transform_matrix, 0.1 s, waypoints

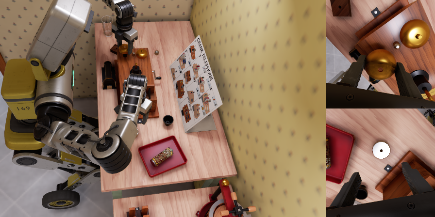R 337 -122 881, 0 1 -100, -78 62 1, 75. L 322 232 905, 0 0 -100, 68 -74 0, 54. Base. Camera 260 -723 1844, 17 54 -83, 98 -15 10
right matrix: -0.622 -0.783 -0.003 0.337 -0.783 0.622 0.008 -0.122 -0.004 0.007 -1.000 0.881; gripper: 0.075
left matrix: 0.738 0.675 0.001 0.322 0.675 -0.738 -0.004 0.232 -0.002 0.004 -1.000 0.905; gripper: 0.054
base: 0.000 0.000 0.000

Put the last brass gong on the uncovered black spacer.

right matrix: -0.622 -0.783 -0.003 0.336 -0.783 0.622 0.007 -0.122 -0.004 0.007 -1.000 0.881
left matrix: 0.741 0.672 0.000 0.322 0.672 -0.741 -0.003 0.232 -0.003 0.002 -1.000 0.884; gripper: 0.044
